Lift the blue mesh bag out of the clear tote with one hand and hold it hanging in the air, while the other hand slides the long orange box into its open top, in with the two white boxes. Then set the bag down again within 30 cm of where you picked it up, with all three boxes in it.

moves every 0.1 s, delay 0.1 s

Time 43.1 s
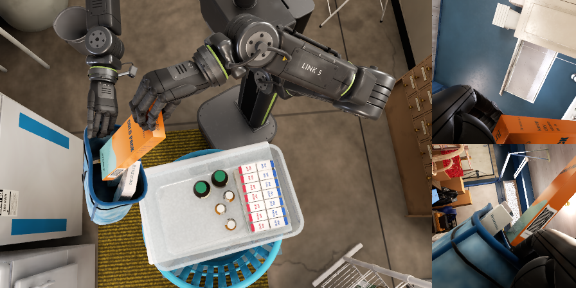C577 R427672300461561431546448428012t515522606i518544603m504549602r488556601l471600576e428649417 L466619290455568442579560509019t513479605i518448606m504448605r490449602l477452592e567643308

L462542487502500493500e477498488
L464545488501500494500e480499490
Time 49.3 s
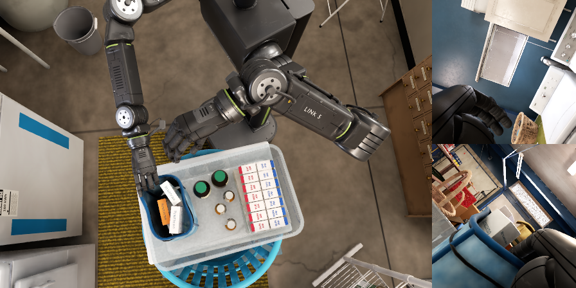C577 R449722276505581441532443425011t514522606i519544603m504549602r488555600l471600576e429680387 L479643283469577444588545512031t513482604i518439605m503439605r489438603l476437592e573662293

Rt496485499i499504500m501504499r501505500
Rt496483499r502505500
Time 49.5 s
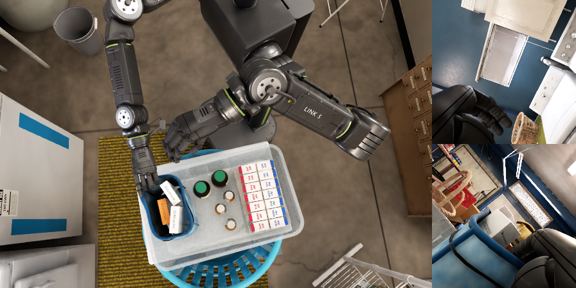C577 R449722276505581441532443425014t513521606i519544603m504550601r488556600l471600576e429680387 L479643283469577444588545512031t513482604i518439605m503439605r489438603l476437592e573662293

R499502496501500500500t497482499i499504500m500504500r501506501
Rt497487498i500504500m499506502r500507501
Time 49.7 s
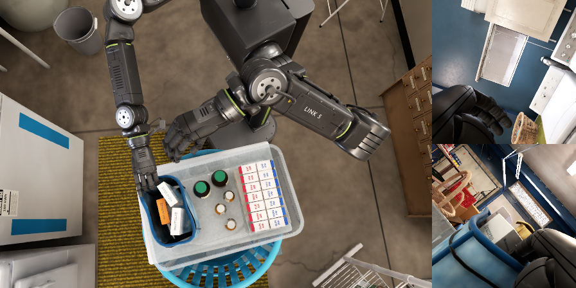C577 R449722276506580441532442425028t510509606i518547603m505552601r489560600l471600576e429680387 L479643283469577444588545512031t513482604i518439605m503439605r489438603l476437592e573662293

Rt498491498i500505500m499507502r499507501
Rt498495499i500506502m499507503
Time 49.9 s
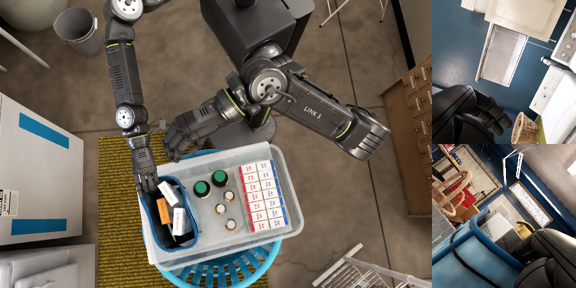C577 R449722276506581441532443425037t509502605i517549603m505554601r489563601l471600576e429679386 L479643283469577444588545512031t513482604i518439605m503439605r489438603l476437592e573662293

Rt499498500i500507502m500505502r500502500
Rt499500500i500507501r501501500
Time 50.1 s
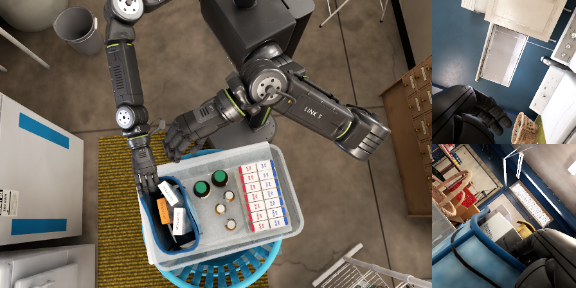C577 R449722276505581441532443424048t508496604i518553604m504560603r489568602l471600576e429679386 L479643283469577444588545512031t513482604i518439605m503439605r489438603l476437592e573662293

Ri500505500m500502501
Rt500501500i500503500
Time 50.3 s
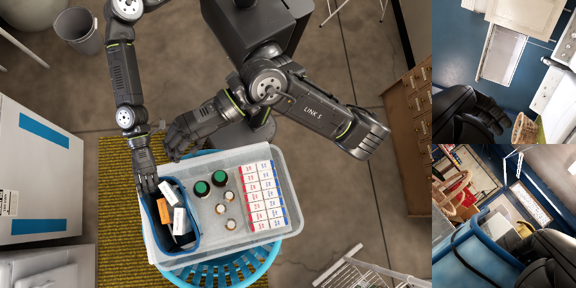C577 R449722276505581441532443424052t507495604i518557605m504562604r489569602l471600576e429679386 L479643283469577444588545512031t513482604i518439605m503439605r489438603l476437592e573662293

hold
hold
R498493497 Lt500506500i500494500m500494500r500494500l500494500
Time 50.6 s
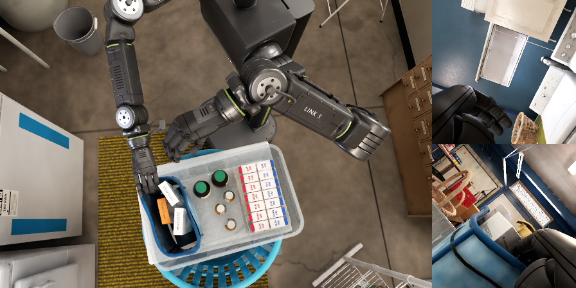C577 R449722276505581441532443424053t507496604i518561605m504564605r490569602l471600576e429679386 L479643283469577444588545512031t513482604i518439605m503439605r489438603l476437592e573662293

R498482497 Lt500511500i500488500m500489500r500489500l500489500
R498469498500500500500 Lt500514500i500486500m500486500r500486500l500487499
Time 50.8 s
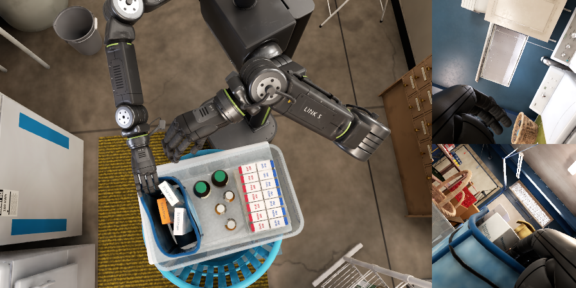C577 R449720276505581441532443424053t507496604i518561605m504564605r490569602l471600576e430679386 L479644283469577444588545512037t513485604i518436605m503435605r489435603l476433592e573662293

R497461500e506467513
R494460509e499467522 Lt500506500l501496499
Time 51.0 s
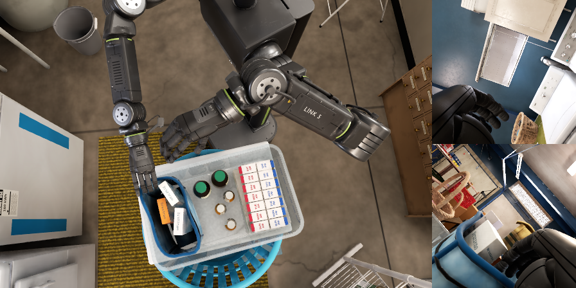C577 R449714276506581441532443425053t507496604i518561605m504564605r490569602l471600576e432674387 L479644283469577444588545512056t512494605i518426606m503426605r489426603l476424591e573662293

R490463520e492468532
R485470532e485469543
